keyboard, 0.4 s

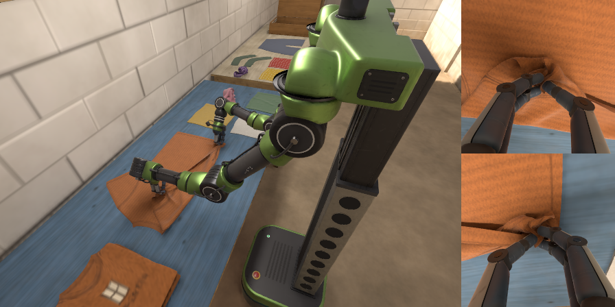R -86 890 1100, 0 100 0, 42 0 91, 0, tips 0 -8 145, 12 8 146, -12 5 145. L -353 882 726, 0 100 0, 29 0 96, 0, tips 0 15 144, 12 0 146, -12 -1 145. Base. Camera 1725, -1 67 75, 100 2 0

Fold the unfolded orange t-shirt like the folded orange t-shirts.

R> d8 r11 s3 e1 L> d29 r32 s13 q3
